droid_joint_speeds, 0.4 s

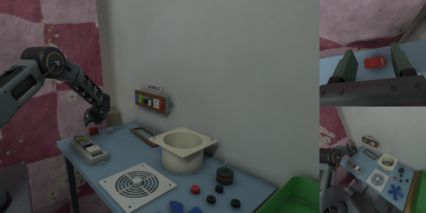R joints -36 51 81 72 44 68, 484 459 873, -7 76 -65, 100 9 -1, 62. Torso joints 462. Base. Camera 207 -607 1242, 52 81 -27, 84 -55 -1

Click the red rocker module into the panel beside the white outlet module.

[-0.01, 0.07, 0.01, 0.09, -0.03, -0.11, 0.42, 0.000, 0.000, 0.000, 0.000]
